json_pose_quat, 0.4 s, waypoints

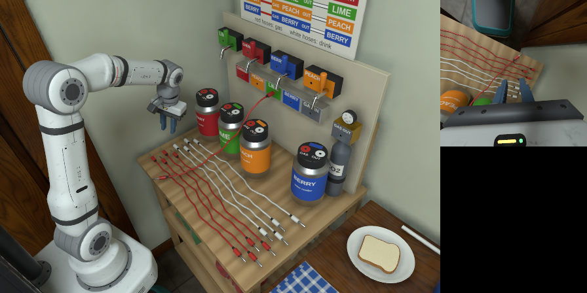R 498 83 275, -8 20 -98, -19 96 21, 25. Base. Camera -83 -614 966, 57 47 -67, 56 -82 -9
{"arm": {"position": [0.498, 0.083, 0.275], "rotation": [0.030, 0.097, -0.989, -0.105], "gripper": 0.025}, "base": [0.000, 0.000, 0.000]}

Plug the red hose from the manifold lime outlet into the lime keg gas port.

{"arm": {"position": [0.490, 0.107, 0.183], "rotation": [0.286, -0.226, -0.913, -0.183]}, "base": [0.000, 0.000, 0.001]}
